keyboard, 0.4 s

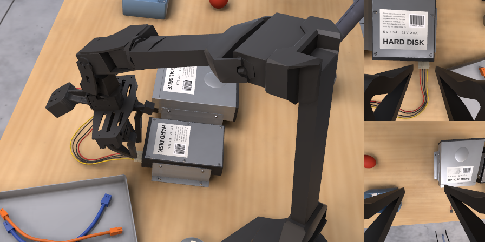R 66 508 858, -1 100 -3, -9 -3 -100, 66. L -41 660 532, 27 96 -6, -13 -3 -99, 37. Camera 719, 5 74 67, 100 -7 0

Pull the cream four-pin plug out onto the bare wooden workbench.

L> d3 f16 s1 i1 q1 x5
